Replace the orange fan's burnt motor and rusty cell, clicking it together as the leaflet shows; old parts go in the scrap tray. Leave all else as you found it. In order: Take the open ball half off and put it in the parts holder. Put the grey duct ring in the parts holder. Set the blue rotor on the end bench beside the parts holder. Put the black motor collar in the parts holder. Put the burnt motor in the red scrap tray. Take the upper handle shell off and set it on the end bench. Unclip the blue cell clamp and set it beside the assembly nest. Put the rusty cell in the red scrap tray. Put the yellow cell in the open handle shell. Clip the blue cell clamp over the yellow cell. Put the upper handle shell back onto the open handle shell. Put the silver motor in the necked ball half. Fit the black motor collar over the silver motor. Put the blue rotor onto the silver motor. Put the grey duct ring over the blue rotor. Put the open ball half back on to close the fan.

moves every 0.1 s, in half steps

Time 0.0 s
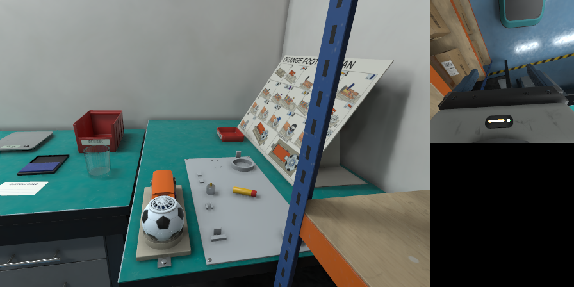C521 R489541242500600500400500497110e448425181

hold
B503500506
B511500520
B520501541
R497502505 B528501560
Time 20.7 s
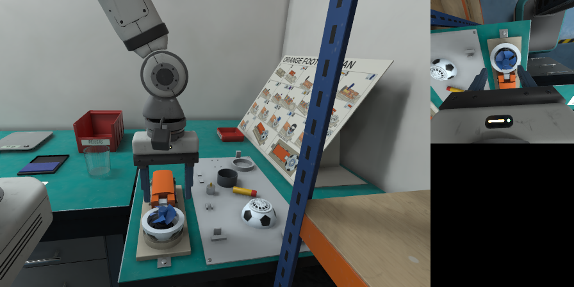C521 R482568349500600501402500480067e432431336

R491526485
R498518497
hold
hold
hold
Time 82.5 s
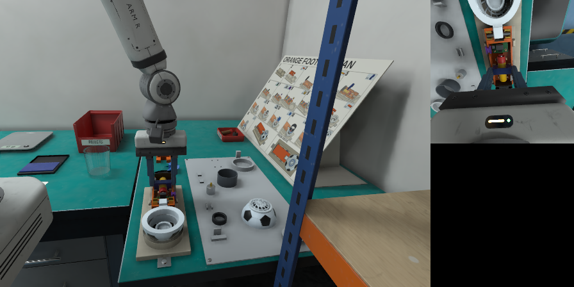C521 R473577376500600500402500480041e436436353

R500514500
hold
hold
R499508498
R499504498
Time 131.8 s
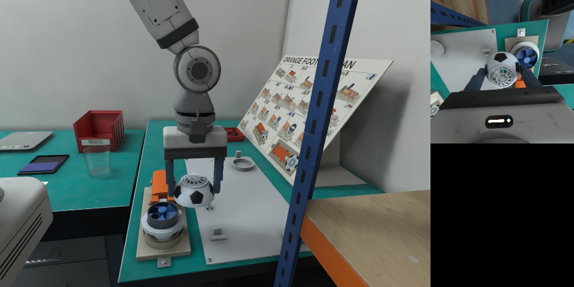C521 R492565350501600500402501480079e436433337

R420514469
R448522480
R473524491
R492516498
hold
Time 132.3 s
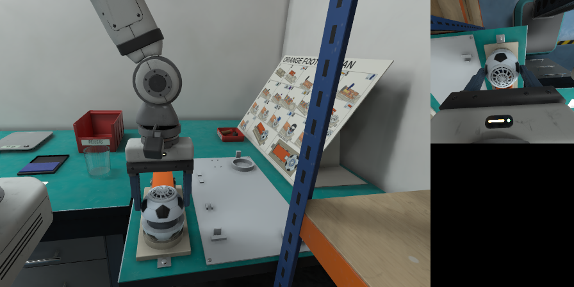C521 R480570345500600500402500480079e433431336

hold
R500500500
R500504500
R500508500
R500510500
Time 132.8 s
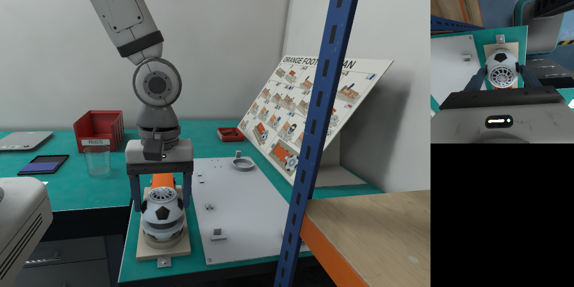C521 R480571345500600500402500480079e434432336

R501510502
R500510500
R500510500
R500510500
R500510500
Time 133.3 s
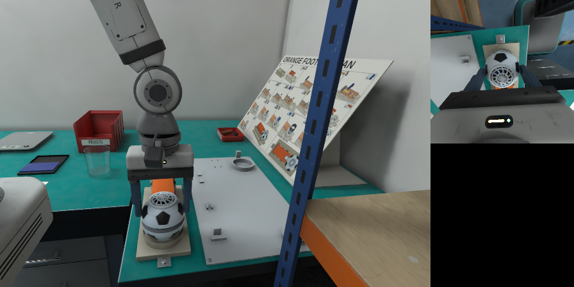C521 R480574345500600500402500480079e436433336

R500510500
R500510500
hold
hold
hold
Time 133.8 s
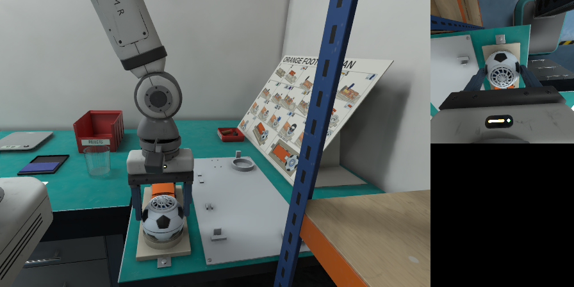C521 R480575345500600500402500480079e438434337

R500504500
R500510500
R500512500
R500516500
hold
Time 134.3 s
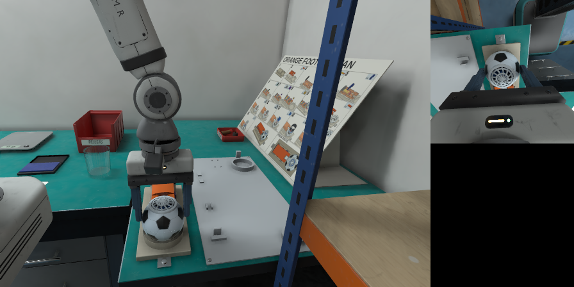C521 R480576345501600500402501480079e439434337

hold
R500510500
R500504500
hold
hold
R500500500
R500498500
R500496500
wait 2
R500500500
hold
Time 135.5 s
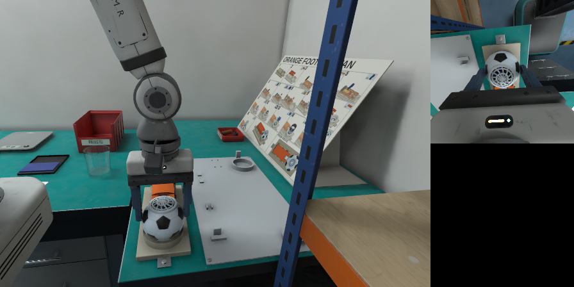C521 R480576345501600500402501480079e438434337

hold
hold
R500500500500500500510
hold
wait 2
R500486500
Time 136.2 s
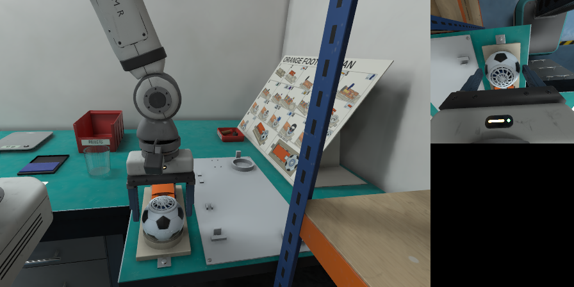C521 R480576345500600500402501480089e438434337

R500452500
R496418500
R489398497
R483400496
R475414494499500503500
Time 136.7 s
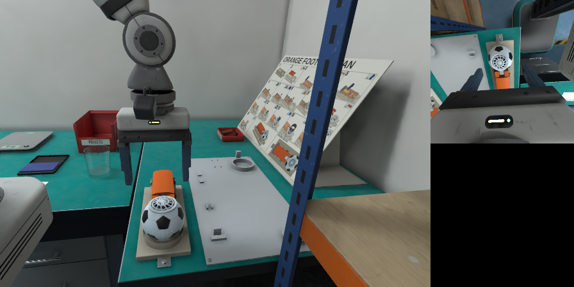C521 R478556345501600500402501480089e419426333

R474438495
R485468498
hold
hold
hold
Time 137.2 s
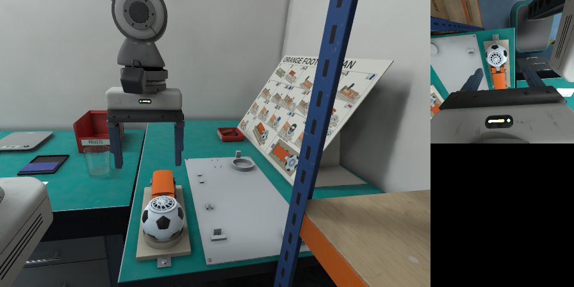C521 R475548344500600500402500480089e409425331

hold
hold
hold
hold
hold
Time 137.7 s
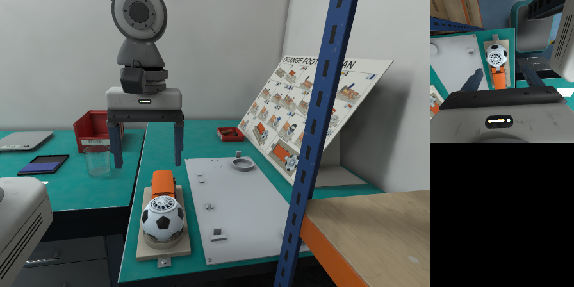C521 R475548344500600500402500480089e409425331

hold
hold
hold
hold
hold
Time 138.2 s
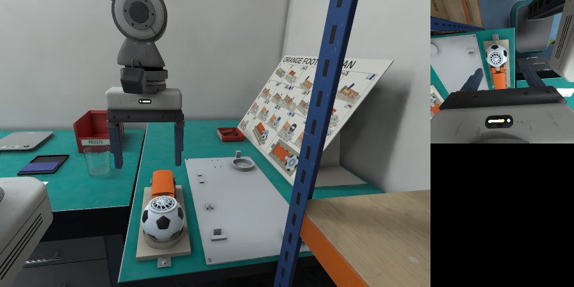C521 R475548344500600500402500480089e409425331

done
